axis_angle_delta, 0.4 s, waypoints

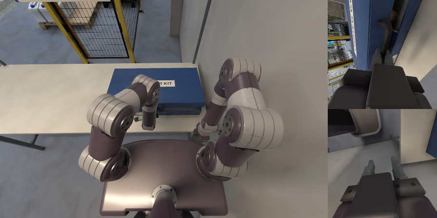R 223 -210 967, -1 0 -100, 100 1 -1, 50. L 427 76 949, 75 -1 -66, -66 -1 -75, 14. Base. Head 0 62. Camera 5 -2 1747, 47 0 -88, 0 -100 0

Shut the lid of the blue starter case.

right position: 0.0 0.0 0.0; rotation: -0.32 0.95 -0.03 0.1
left position: -0.5 0.1 -3.0; rotation: 0.37 0.93 0.00 2.7; gripper: 1.0
base: 0.0 0.0 0.0
